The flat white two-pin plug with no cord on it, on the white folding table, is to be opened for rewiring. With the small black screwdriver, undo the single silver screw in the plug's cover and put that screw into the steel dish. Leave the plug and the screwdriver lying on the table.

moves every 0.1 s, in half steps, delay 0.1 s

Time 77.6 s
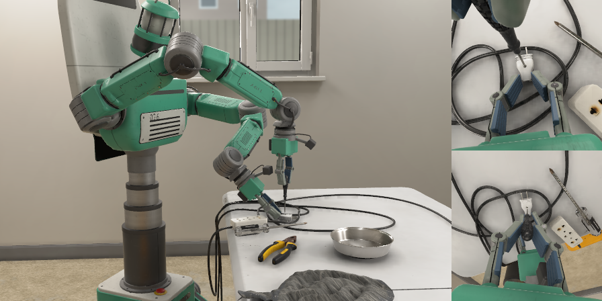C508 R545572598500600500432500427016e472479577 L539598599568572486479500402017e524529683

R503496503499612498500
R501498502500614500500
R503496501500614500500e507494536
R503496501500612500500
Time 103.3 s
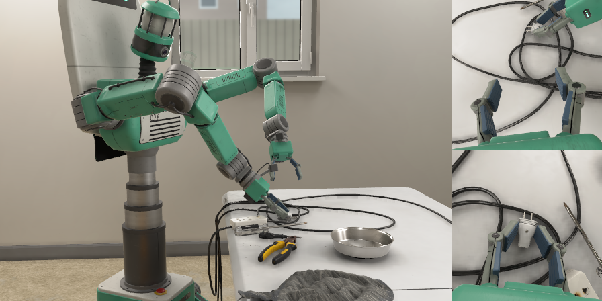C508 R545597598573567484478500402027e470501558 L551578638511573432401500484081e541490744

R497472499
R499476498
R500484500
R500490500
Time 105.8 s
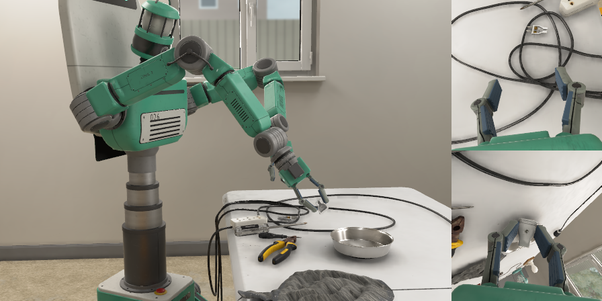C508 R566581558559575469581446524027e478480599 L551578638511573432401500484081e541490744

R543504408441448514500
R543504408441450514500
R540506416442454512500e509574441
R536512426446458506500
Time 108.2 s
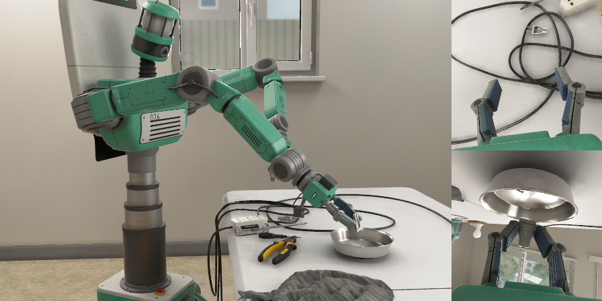C508 R579583531567561459557492582027e481498584 L551578638511573432401500484081e541490744

R447490585559550486500e496448555
R446492588560552483500e489448539
R445496586560552483500e483450522
R447496585561554485500e477454496
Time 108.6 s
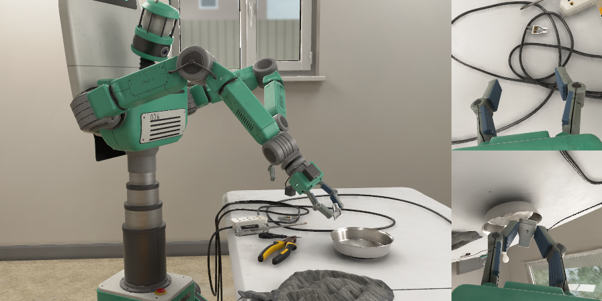C508 R570581550561571465577457547027e479484593 L551578638510573432401500484081e541490744

R448498582561554485500e473462463
R451500577560554483500e471474436
R453502572559554481500e471488425
R458506564557556480500e476506428
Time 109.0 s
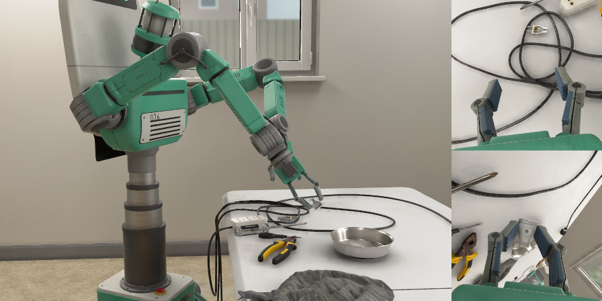C508 R561580568559577474578438493027e472474586 L551578639510573432401500484081e541490744

R463508559555558481500
R466508556555558481500
R468508555555556481500
R468508555555556481500
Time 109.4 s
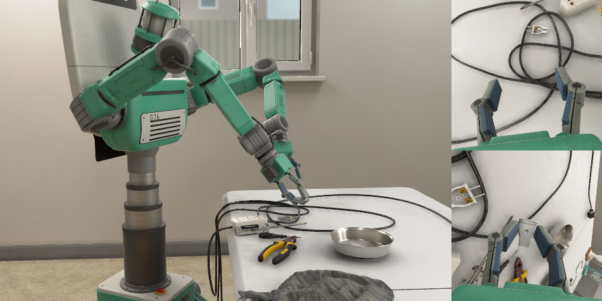C508 R553582581561577480553442438027e467477570 L551578638511573432401500484081e541490744

R468508555555556481500
R470510550552556480500
R473516545550554480500
R483530533545548478500
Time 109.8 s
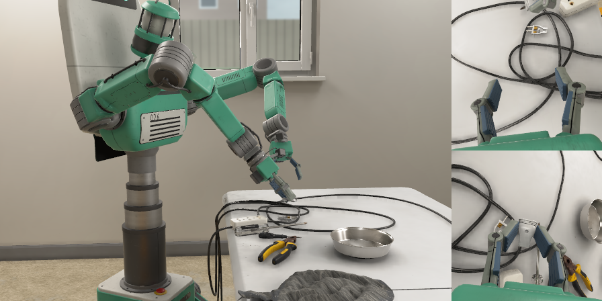C508 R547584593565575484513469406027e465488557 L551578638511573432401500484081e541490744

R489542517538540477500
R494544507527528481500
R498538501516518487500
R498528501508508493500
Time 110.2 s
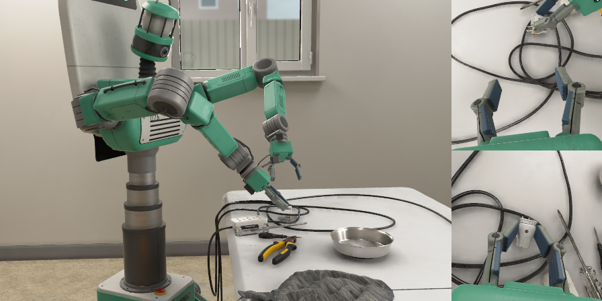C508 R545592598571569484481496402027e465505551 L551578638511573432401500484081e541490744

R498520501
R497512499
R498506501500500500515
R498502501
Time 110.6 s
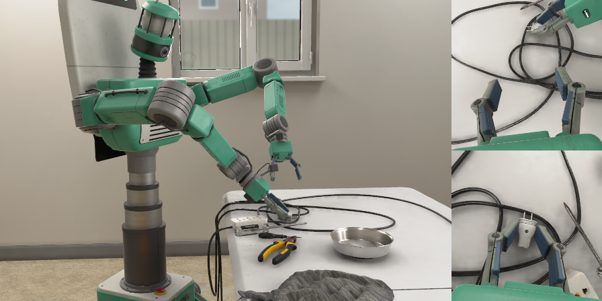C508 R545598598573567484478501402027e466511550 L551578638511573432401500484081e541490744

hold
hold
hold
hold
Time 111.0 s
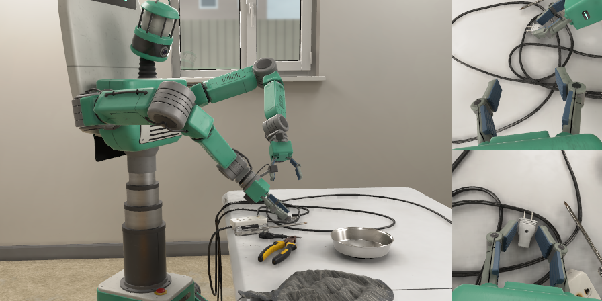C508 R545598598573567484478501403040e466512550 L551578638511573432401500484081e541490744

hold
hold
hold
R496490500
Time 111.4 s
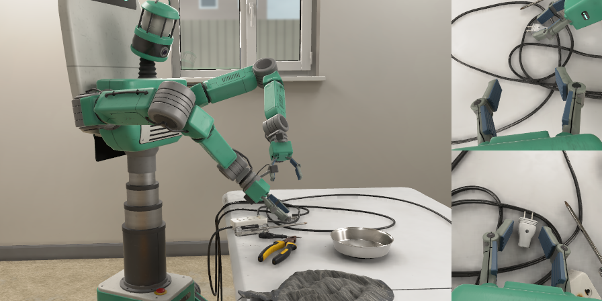C508 R545598598573567484478501403042e466512551 L551578638511573432401500484081e541490744

R492480501
R486464503
R478448504500500500540
R461430509500500500540
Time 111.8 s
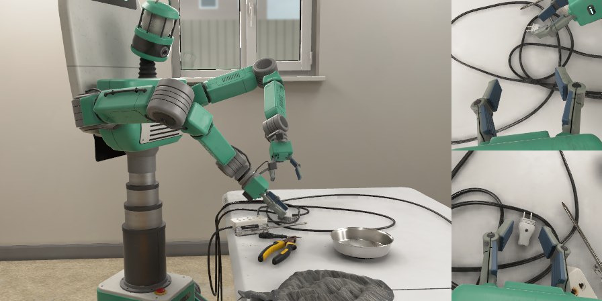C508 R543595598573567484478501403042e465509550 L551578638511573432401500484081e541490744

R447418512500500500540
R442416512500500500540
R445424513500500500529
R459444510
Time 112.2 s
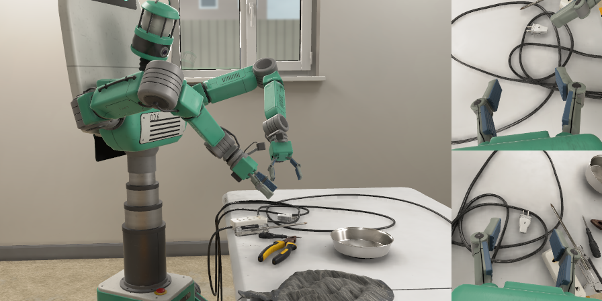C508 R534579600573567484478501402082e459497546 L551578638511573432401500484081e541490744

R474464506
R488482502
hold
hold
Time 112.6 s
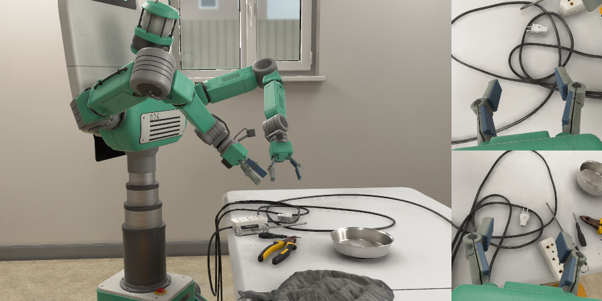C508 R528571602573567484478501402091e455491545 L551578638511573432401500484081e541490744

hold
hold
hold
hold
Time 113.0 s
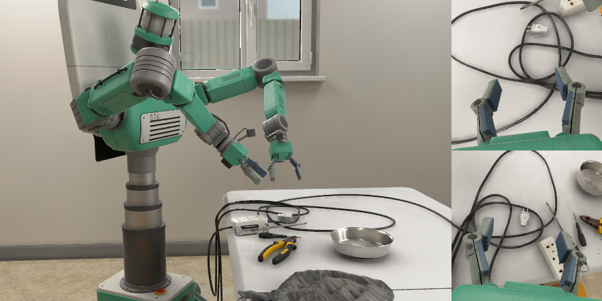C508 R528571602573567484478501402091e455491545 L551578638511573432401500484081e541490744

hold
hold
hold
hold
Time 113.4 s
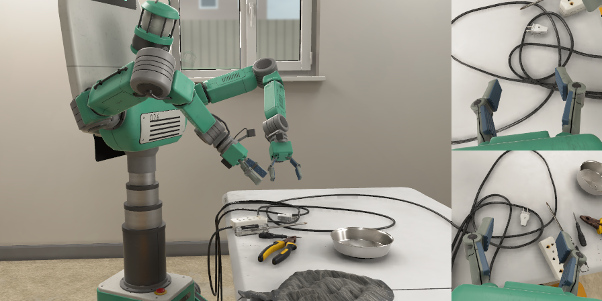C508 R528571602573567484478501402091e455491545 L551578638511573432401500484081e541490744

done
